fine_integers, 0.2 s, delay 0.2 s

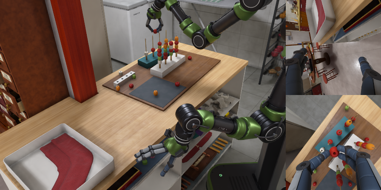R 538 -650 249, -1 -21 -98, -100 -4 2, 17, tips 0 -17 145, 12 17 146, -12 19 146. L 593 352 102, 78 20 -60, -58 -15 -80, 126, tips 0 75 145, 12 -74 147, -12 -74 147. Base. Camera 581 1011 861, 3 -83 -56, -100 0 -6
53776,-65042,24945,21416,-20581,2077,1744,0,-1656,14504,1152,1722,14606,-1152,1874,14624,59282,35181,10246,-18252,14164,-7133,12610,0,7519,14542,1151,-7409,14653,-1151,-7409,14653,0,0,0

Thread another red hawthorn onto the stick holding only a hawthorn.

54962,-66002,24629,21474,-20649,2063,258,0,-874,14218,1151,1130,14411,-1152,1193,14387,59278,35157,10259,-18259,14162,-7142,12610,0,7519,14543,1152,-7410,14652,-1151,-7410,14652,-4,3,-1
